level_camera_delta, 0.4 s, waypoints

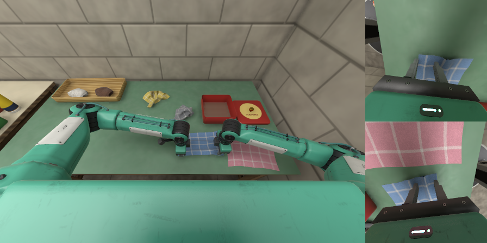R 200 643 269, 0 100 1, 0 1 -100, 41. L -9 642 259, 0 100 -1, 1 1 100, 41. Base. Head 0 54. Camera 660, 0 81 58, 100 0 0

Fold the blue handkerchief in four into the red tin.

R499506500500500499496 L500505500 B500500500
